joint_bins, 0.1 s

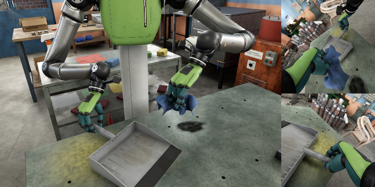R joints 14 30 -50 118 -7 -93 94, 441 -143 54, 13 16 -98, 78 -63 -1, 16, tips 14 30 124, 20 61 125, 4 62 125, -12 62 121, -28 58 109. L joints 30 51 -39 118 64 -66 -8, 455 165 167, -1 0 -100, -57 82 0, 0, tips 23 -57 114, 20 -69 124, 5 -37 120, -12 -49 122, -28 -102 103. Camera 1110 34 542, -89 0 -46, 1 100 -4

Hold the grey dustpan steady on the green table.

128 128 128 128 128 128 128 4 128 128 128 128 128 128 128 128 128 128 128 128 128 128 128 128 128 128 128 128 128 128 0 128 128 128 128 128 128 128 128 128 128 128 128 128 128 128
